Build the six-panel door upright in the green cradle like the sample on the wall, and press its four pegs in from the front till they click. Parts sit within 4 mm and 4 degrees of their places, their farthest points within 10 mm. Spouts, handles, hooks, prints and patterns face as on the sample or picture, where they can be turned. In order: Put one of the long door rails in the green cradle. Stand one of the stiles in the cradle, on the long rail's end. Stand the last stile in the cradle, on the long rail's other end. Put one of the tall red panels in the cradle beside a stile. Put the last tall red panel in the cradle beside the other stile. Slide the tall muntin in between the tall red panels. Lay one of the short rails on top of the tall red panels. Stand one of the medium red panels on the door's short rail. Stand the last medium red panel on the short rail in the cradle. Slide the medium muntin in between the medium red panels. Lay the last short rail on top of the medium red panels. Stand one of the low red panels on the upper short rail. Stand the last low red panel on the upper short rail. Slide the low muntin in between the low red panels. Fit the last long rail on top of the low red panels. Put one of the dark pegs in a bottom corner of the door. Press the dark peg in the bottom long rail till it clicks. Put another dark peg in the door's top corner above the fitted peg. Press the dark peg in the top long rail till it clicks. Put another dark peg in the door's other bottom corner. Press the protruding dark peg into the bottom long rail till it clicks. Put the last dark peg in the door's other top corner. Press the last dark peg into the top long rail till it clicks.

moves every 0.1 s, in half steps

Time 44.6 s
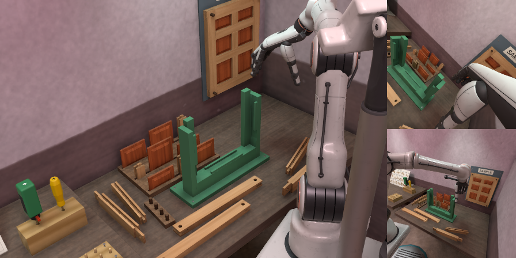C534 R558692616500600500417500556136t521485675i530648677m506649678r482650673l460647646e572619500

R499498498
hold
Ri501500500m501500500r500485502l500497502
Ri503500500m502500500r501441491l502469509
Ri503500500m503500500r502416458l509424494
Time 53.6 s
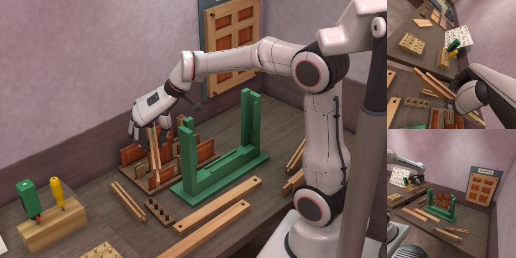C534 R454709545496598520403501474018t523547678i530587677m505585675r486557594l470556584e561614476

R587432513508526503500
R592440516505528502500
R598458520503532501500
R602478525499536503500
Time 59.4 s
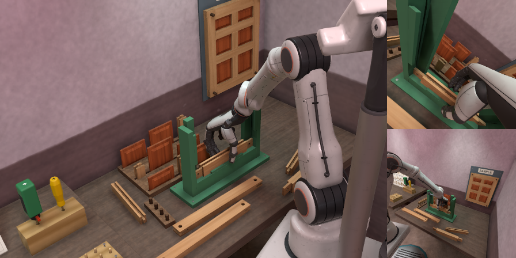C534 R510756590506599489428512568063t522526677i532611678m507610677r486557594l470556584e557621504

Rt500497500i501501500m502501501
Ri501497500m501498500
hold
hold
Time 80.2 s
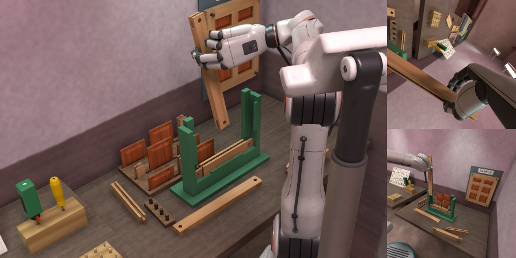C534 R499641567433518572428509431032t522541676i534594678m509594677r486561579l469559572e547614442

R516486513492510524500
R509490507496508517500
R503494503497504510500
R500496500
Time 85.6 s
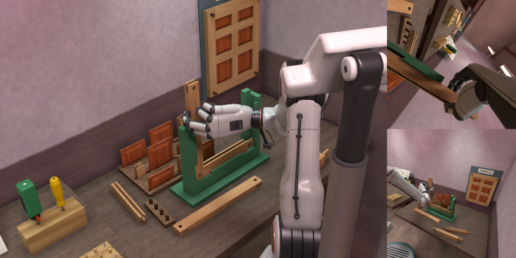C534 R488698568432503573427498432032t519541676i532594678m509594677r486561579l469559572e549620470

R499514496
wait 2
R499512498t504518496i500489497m500491497
R499510498t501500500i500499500m500499500
R499508498t500499500i500501500m500501500
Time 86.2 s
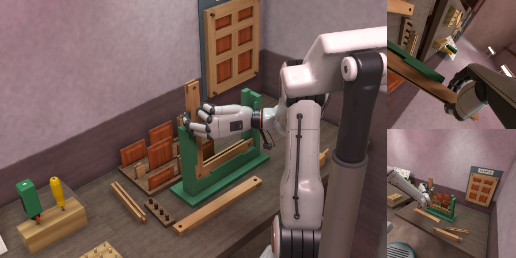C534 R488699568432504573427499432035t517538676i532594678m509595678r486561579l469559572e549620469

R499502498t501499500i499502500m500502500
Rt501500500i500502500m500502500
R499496498t501499500i500503500m500503500
R500496500t502491500i501508500m500508500r500498505l501498504
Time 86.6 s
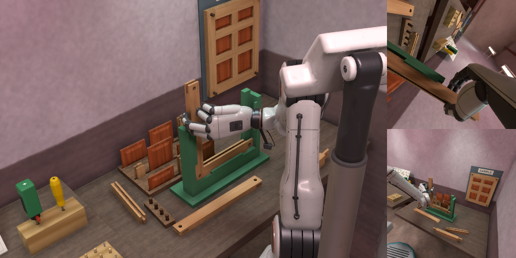C534 R488699568432504573427499432040t518537676i532597678m509598678r486561579l469559572e549620469

R500496500t503489500m500507500l500498504
Rt503492500i501505500r500498509l501497508
Rt502498500l500499505
Rl500500505
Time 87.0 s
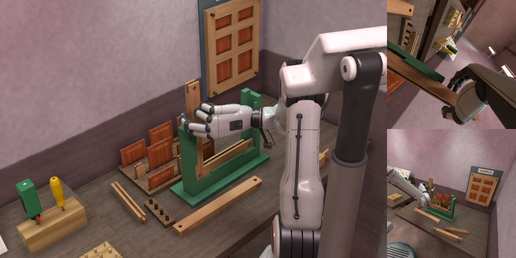C534 R488698568432504573427499432055t521527676i533604678m509604678r486558588l469556580e549620469

Rr500500503l500500502
R502498495t500498500i500504500m500503500r500500503l501500502
R513498484t500495500i500506500m500506500r500500503l501500502
R524498473502500499500r500500503l501500502
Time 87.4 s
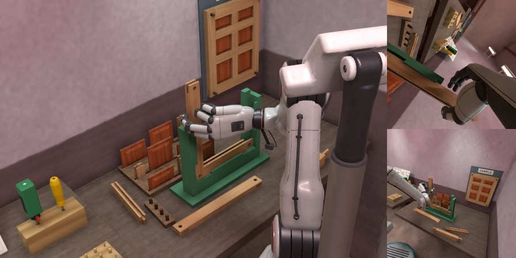C534 R490698566432504573427499432062t521525676i533608678m509608678r486558592l470556583e549619468

R527498470509496496500r500499502
R524502473517492493500l500499501
R519504484525490488500
R513508490531488486500
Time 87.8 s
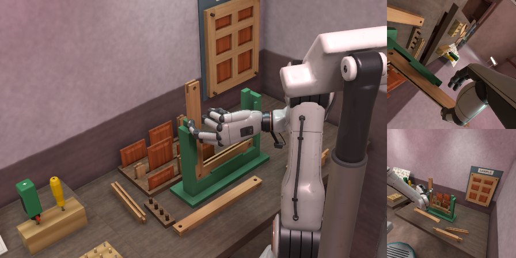C534 R494699561428498569432515429065t521523676i533610678m509610678r486557594l469555584e551619465

R510510494531488486500
R510510494531488486500
R512512493531488486500
R512514493531486486500
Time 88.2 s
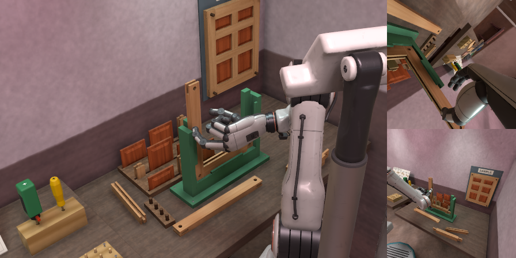C534 R497701559421490560442539429065t521523676i533610678m509610678r486557594l469555584e552619467

R511514496531486486500
R509514496531488486500
R507518497532488488500
R508518499534486487500
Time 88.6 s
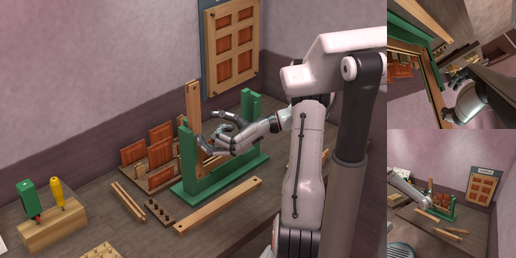C534 R498704558414486550452559435065t521523676i533610678m509610678r486557594l469555584e553620469

R511518500532486488500
R510518498531486486500
R508520499531486486500
R507520502532486488500
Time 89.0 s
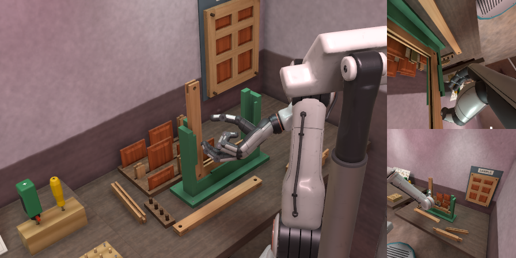C534 R500709557407484534468580449065t521523676i533610678m509610678r486557594l469555584e553621472

R509520501532486488500
R509520501532486488500
R509520501532486488500
R509520501532486488500
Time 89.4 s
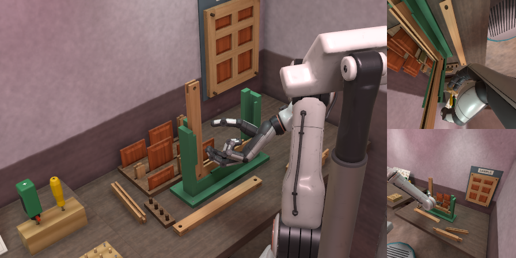C534 R502714557403485519480592468065t521523676i533610678m509610678r486557594l469555584e554622474

R509520501530486488500
R507520502530484488500
R507520502530484488500
R507520502532484488500
